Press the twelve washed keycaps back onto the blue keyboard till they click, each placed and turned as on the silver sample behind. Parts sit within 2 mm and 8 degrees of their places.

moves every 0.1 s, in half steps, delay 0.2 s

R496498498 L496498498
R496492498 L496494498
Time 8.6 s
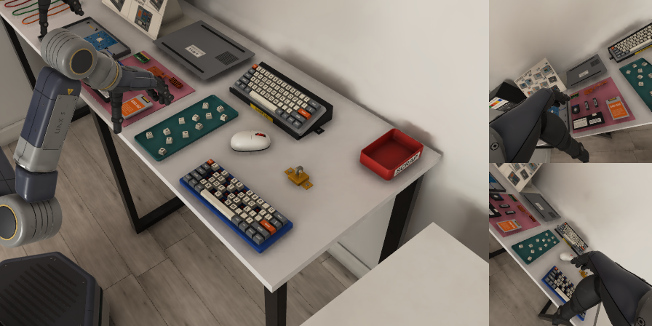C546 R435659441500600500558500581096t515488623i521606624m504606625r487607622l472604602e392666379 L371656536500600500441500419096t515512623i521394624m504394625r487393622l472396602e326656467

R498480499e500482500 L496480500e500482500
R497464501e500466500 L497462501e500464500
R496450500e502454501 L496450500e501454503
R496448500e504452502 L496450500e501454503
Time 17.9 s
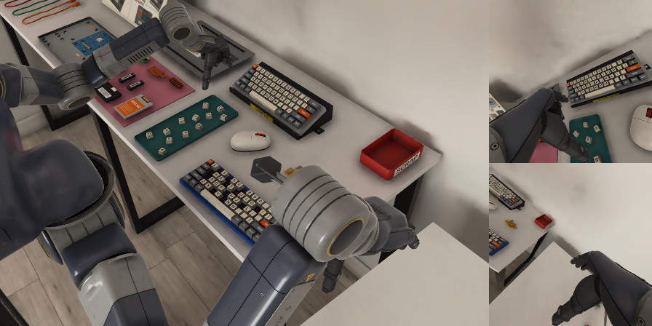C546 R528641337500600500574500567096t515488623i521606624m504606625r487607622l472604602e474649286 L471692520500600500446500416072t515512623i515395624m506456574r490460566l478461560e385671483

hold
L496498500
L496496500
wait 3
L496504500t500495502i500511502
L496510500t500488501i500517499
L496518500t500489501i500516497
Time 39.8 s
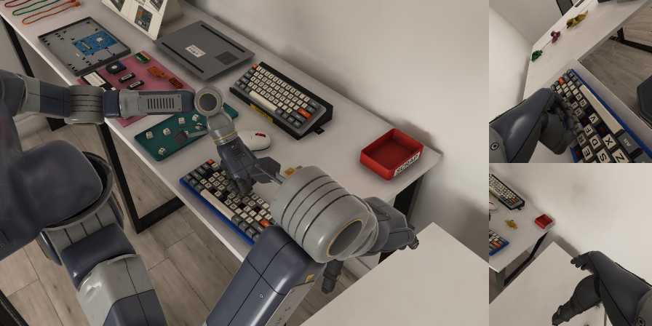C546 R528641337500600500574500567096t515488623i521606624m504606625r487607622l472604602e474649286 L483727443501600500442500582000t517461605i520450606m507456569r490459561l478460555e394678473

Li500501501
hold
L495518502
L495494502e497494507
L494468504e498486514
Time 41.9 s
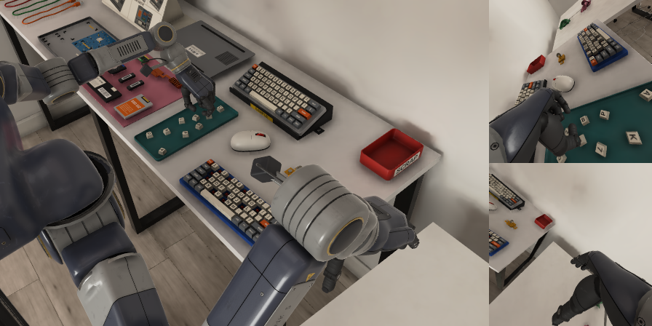C546 R528641337500600500574500567096t515488623i521606624m504606625r487607622l472604602e474649286 L454723518500600500416500555011t518472606i518434607m506457574r490460566l479461560e375668487

L495510511502498501500
hold
hold
L496500498
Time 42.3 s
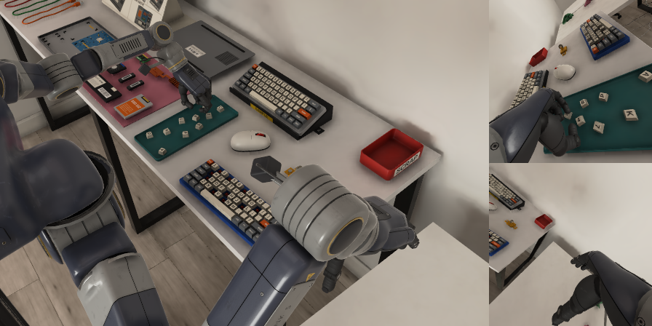C546 R528641337500600500574500567096t515488623i521606624m504606625r487607622l472604602e474649286 L452725523500600500415500553011t518472606i518434607m506457574r490460566l479461560e377667488

L496502498
L493514491500502500500
L489526484500506500500
L492526488
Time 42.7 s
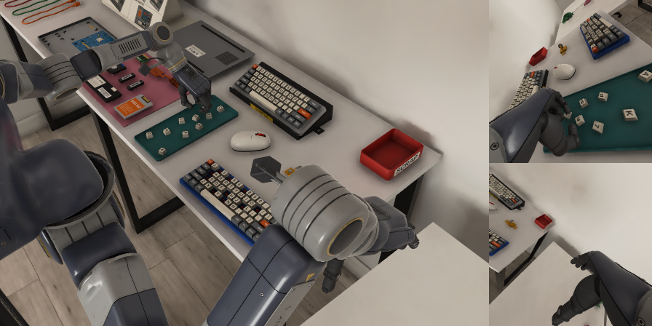C546 R528641337500600500574500567096t515488623i521606624m504606625r487607622l472604602e474649286 L452727522500600500416500554011t518472606i518434607m506457574r490460566l479461560e376668487

L495518496t500496500i500504500
L498510499t500495500
Li501505500
Li501505500
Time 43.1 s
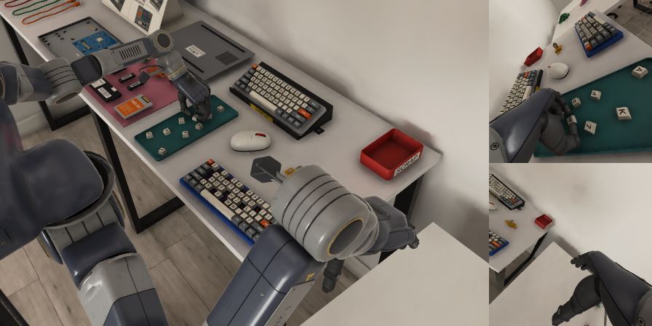C546 R528641337500600500574500567096t515488623i521606624m504606625r487607622l472604602e474649286 L451731521500600500417500555007t518469606i518437608m506457574r490460566l479461560e377670486

Li501505500
Lt500499500i500505500
Lt500501499i500501499
Lt500498498i500502498m500500498r500500498l500500498
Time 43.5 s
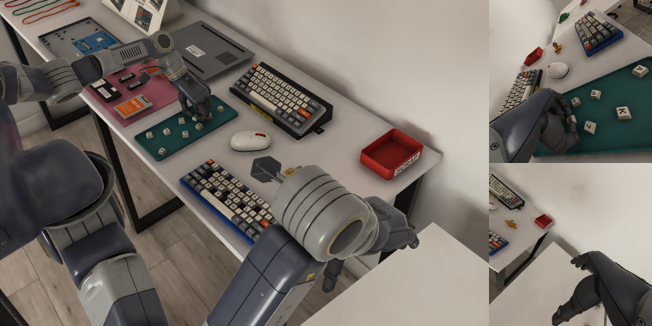C546 R528641337500600500574500567096t515488623i521606624m504606625r487607622l472604602e474649286 L451731521500600500417500555003t518467607i519441608m506457574r490460566l479461560e377670486

Lt501495497i501504497m500500497r500500497l501500497
Lm500500497
Lt500494497i501507497m500500497r500500497l501499497
Lm500500497r500500497
